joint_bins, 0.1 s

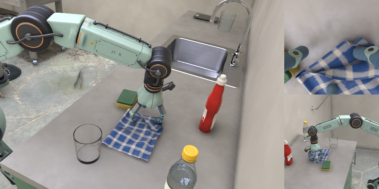R joints -22 47 51 9 76 80, 562 284 930, -13 18 -97, 47 -86 -22, 76, tips 0 -47 147, 39 22 146, -40 23 146. Torso joints 218. Camera 759 -344 1469, -28 78 -56, 91 40 11

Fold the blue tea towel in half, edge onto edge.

128 128 128 128 128 128 159 128 128 128 129 129 128 128 128 128 128
